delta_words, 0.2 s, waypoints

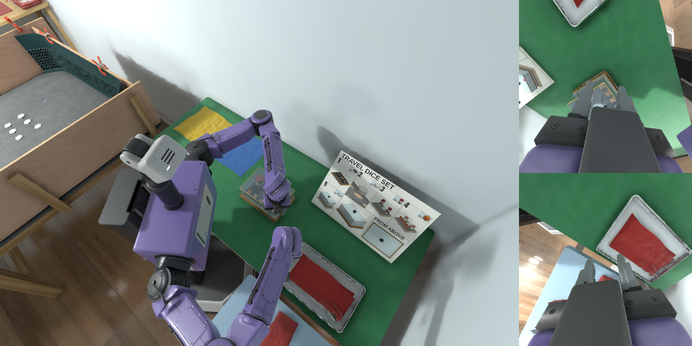R 50 963 242, 1 100 0, 99 -1 11, 42. L 26 964 428, 0 100 0, -99 0 -10, 44. Base. Camera 1146, -4 84 54, 100 4 0

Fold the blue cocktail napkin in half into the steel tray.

R left 17 up 4 away 18 cw 4 tipleft 1 open 3 L left 4 up 4 away 20 cw 4 tipleft 1 B500500500
